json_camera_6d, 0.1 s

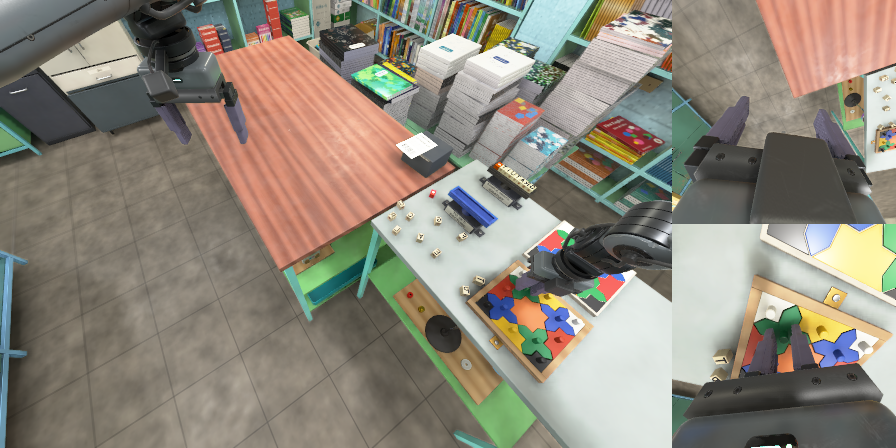R 469 153 599, 0 53 85, 91 35 -22, 23. L -221 -162 442, 0 53 85, 100 -1 1, 94. Base. Camera 1417, 0 -53 -85
{"right": {"position": [0.469, 0.153, 0.599], "rotation": [0.414, -0.772, 0.483, 0.910, 0.351, -0.220], "gripper": 0.023}, "left": {"position": [-0.221, -0.162, 0.442], "rotation": [-0.016, -0.849, 0.529, 1.000, -0.014, 0.008], "gripper": 0.094}, "base": [0.000, 0.000, 0.000]}

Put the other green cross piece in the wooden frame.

{"right": {"position": [0.469, 0.153, 0.599], "rotation": [0.415, -0.772, 0.482, 0.910, 0.351, -0.220], "gripper": 0.029}, "left": {"position": [-0.221, -0.162, 0.442], "rotation": [-0.016, -0.849, 0.529, 1.000, -0.014, 0.008], "gripper": 0.094}, "base": [0.000, 0.000, 0.000]}
